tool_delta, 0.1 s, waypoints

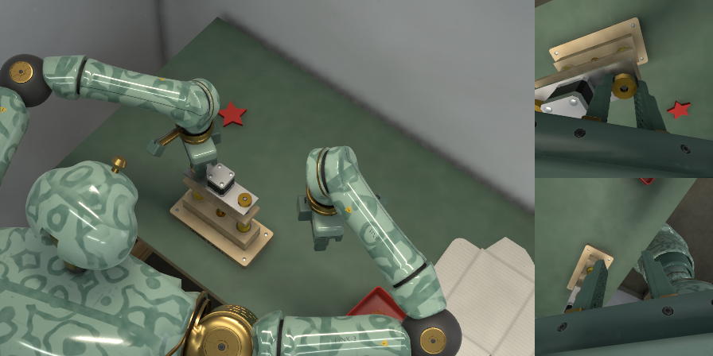R 145 1292 642, -1 100 0, 10 0 -100, 42. L -79 1384 832, 1 100 0, -36 0 93, 27. Base. Camera 1578, 4 86 50, 100 -4 0

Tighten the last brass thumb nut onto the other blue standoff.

R499500499500500500500 L503500501500501614473 B500500500
